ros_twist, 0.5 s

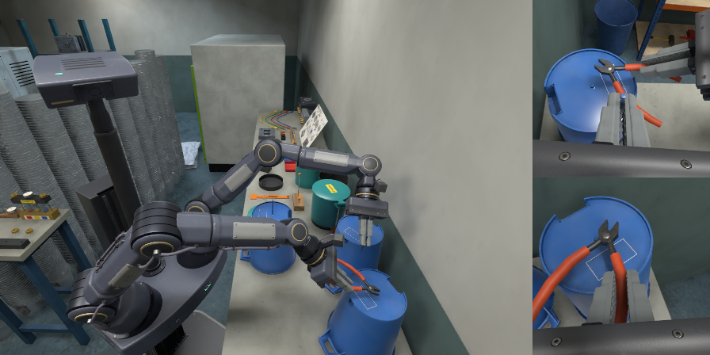R 616 167 289, 71 20 -68, 30 -95 4, 11. L 623 276 359, 26 -70 -66, -91 -40 7, 3. Base. Camera 650 -318 908, -43 72 -54, 86 52 0

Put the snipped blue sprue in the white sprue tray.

right_twist: {linear: {x: -0.009, y: -0.177, z: 0.047}, angular: {x: -0.22, y: -0.13, z: 0.34}}
right_gripper: {position: 0.000}
left_twist: {linear: {x: 0.000, y: -0.001, z: 0.000}, angular: {x: 0.00, y: 0.00, z: 0.00}}
left_gripper: {position: 0.000}
cmd_vel: {linear: {x: 0.000, y: 0.000}, angular: {z: 0.000}}
